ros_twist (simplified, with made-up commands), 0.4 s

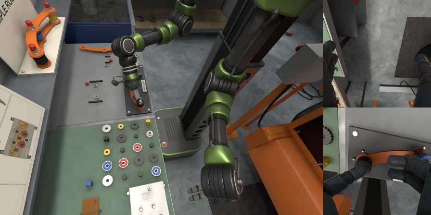R 394 66 85, 1 0 -100, 29 -96 0, 30, tips 0 -24 130, 12 23 131, -12 23 131. L 161 541 96, 3 8 -100, -100 7 -2, 126, tips 0 75 145, 12 -74 147, -12 -74 147. Base. Camera 417 519 702, -21 -49 -84, -97 20 12

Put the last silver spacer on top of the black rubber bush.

right_twist: {linear: {x: 0.063, y: -0.040, z: -0.014}, angular: {x: 0.01, y: -0.07, z: 1.32}}
right_gripper: {position: 0.030}
right_thumb: {thumb_x: 0.000, thumb_y: 0.000, thumb_z: 0.000}
right_index: {index_x: 0.000, index_y: 0.000, index_z: 0.000}
right_middle: {middle_x: 0.000, middle_y: 0.000, middle_z: 0.000}
left_twist: {linear: {x: 0.000, y: 0.000, z: 0.000}, angular: {x: 0.00, y: 0.00, z: 0.00}}
left_gripper: {position: 0.126}
left_thumb: {thumb_x: 0.000, thumb_y: 0.000, thumb_z: 0.000}
left_index: {index_x: 0.000, index_y: 0.000, index_z: 0.000}
left_middle: {middle_x: 0.000, middle_y: 0.000, middle_z: 0.000}
cmd_vel: {linear: {x: 0.000, y: 0.000}, angular: {z: 0.000}}
